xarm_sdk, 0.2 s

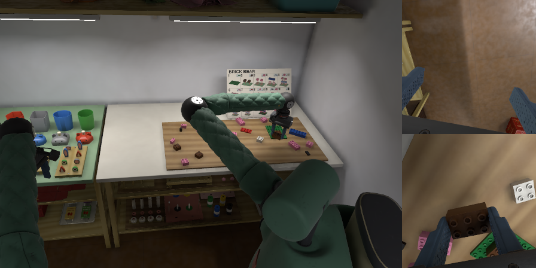R 63 -888 94, 0 1 -100, 92 -40 0, 46. L 865 -52 326, 0 0 -100, 0 100 0, 110. Base. Camera 268 564 1071, 12 -81 -58, -98 -18 6
right.set_servo_cartesian([63.2, -888.5, 94.5, -179.8, -0.4, 66.6])
right.set_gripper_position(358)
left.set_servo_cartesian([864.7, -51.9, 326.2, 179.9, -0.1, -180.0])
left.set_gripper_position(850)
base.move(0.0, 0.0, 0.0)

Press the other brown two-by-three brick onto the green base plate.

right.set_servo_cartesian([65.3, -932.5, 98.1, -180.1, -0.1, 76.1])
right.set_gripper_position(282)
left.set_servo_cartesian([864.8, -51.8, 326.2, 179.8, -0.1, -180.0])
base.move(0.0, 0.1, 0.0)
